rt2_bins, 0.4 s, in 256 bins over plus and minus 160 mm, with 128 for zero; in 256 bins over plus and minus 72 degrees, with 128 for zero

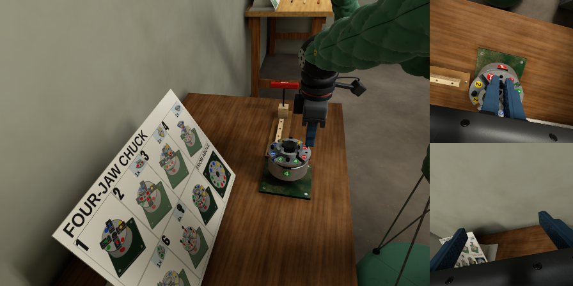R 552 -457 1307, 94 16 -30, 4 -93 -37, 110. L 525 -37 962, -1 0 -100, 26 97 0, 8. Camera 711 543 1416, 6 -79 -61, -100 -2 -8

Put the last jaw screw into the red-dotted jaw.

0 128 128 128 128 128 128 0 128 129 118 128 128 128 255
